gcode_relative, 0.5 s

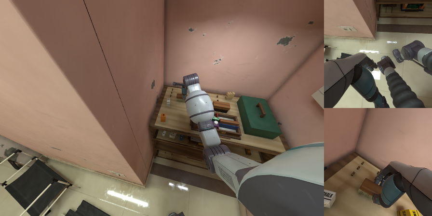R 763 -451 838, 0 1 -100, 82 -57 0, 31, tips 21 33 153, 34 83 154, 9 84 154. L 74 144 673, -78 -5 -63, -63 -3 78, 119, tips 21 14 152, 30 -130 154, 6 -130 154. Base. Camera 169 -28 1477, 62 -24 -75, -36 -93 0

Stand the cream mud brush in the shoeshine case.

T1 G91 G1 X-6.0 Y-2.2 Z54.5 A0.0 B0.0 C0.0 S15.7
